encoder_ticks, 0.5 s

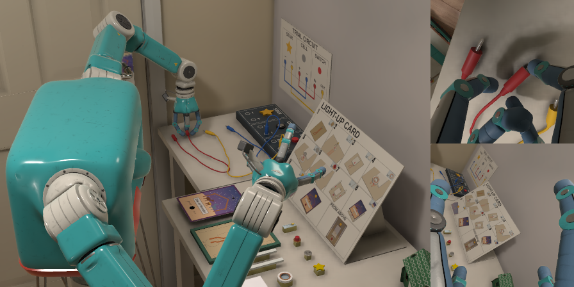R joints 36 46 8 118 106 -66 78, 438 -194 432, 32 94 -11, 94 -33 -12, 126, tips 0 -73 123, 72 0 123, 0 72 123, -72 0 123. L joints -24 100 -20 80 -58 52 64, 221 685 23, 2 -13 -99, -9 99 -13, 13, tips 0 43 123, 15 0 123, 0 17 79, -15 0 123. Torso joints 458. Base. Camera 290 -1390 1159, 1 87 -50, 100 -2 -2
2461,2575,2135,3390,3250,1301,2933,126,0,-73,123,72,0,123,0,72,123,-72,0,123,1778,3181,1819,2964,1384,2640,2781,13,0,43,123,15,0,123,0,17,79,-15,0,123,458,0,0,2048

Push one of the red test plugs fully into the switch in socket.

2461,2575,2135,3390,3250,1301,2933,126,0,-73,123,72,0,123,0,72,123,-72,0,123,1786,3175,1816,2960,1377,2643,2783,12,0,43,123,15,0,123,0,17,80,-15,0,123,458,0,0,2048
